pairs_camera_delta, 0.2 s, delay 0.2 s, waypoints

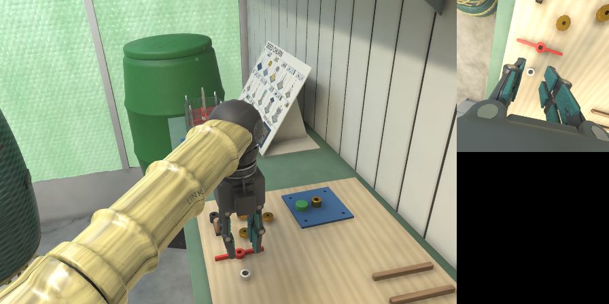R 25 163 678, 6 87 48, 97 -17 18, 36. Base. Camera 555, -6 -88 -47

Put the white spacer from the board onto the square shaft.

position x=+5 y=+36 z=-1 rotation rx=-0.4 ry=+0.1 rz=-0.1 | base forward=+0 left=+0 turn_left=+0.0
